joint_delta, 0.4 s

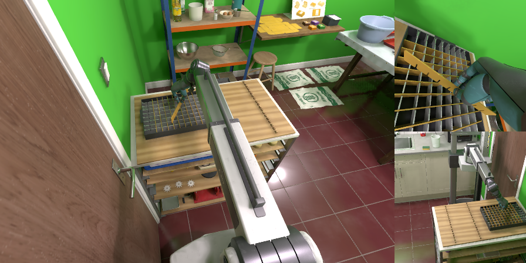R joints -2 91 236 31 -73 -67, 806 117 1001, 2 -4 -100, 45 89 -3, 0, tips 15 40 122, 24 53 121, 6 53 123, -8 28 64, -17 30 57. Torso joints 698. Base. Head -10 50. Camera 30 158 1673, 63 -11 -77, -17 -99 0

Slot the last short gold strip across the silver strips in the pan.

R424500531518452410500t502516493i498494498m500492496r499500499l501500501 B500500500
